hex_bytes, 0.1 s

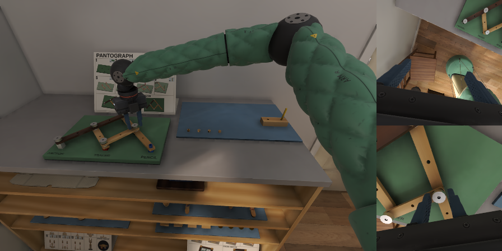R -213 399 586, 0 100 0, 84 0 55, 34. L -588 -19 335, 0 100 0, 99 0 11, 110. Base. Head -6 34. Camera 466, 0 57 82, 100 -1 0

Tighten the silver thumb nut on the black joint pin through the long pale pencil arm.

8008008007FE802571B057FA7FB800800800800000800800800800800
